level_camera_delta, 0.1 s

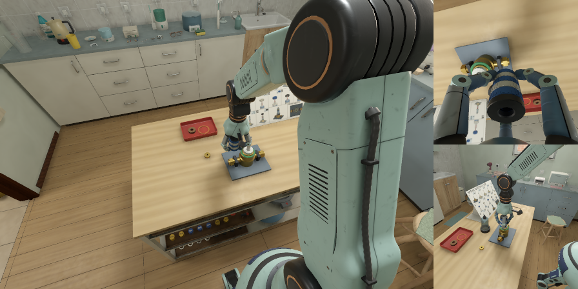R 70 566 459, 0 100 0, -92 0 40, 36, tips 0 -26 146, 23 13 146, -23 13 146. Base. Camera 1553, 0 77 63, 100 0 0

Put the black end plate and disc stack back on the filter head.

R536472521500509500485t500513495i484491493m517490492 B500500500
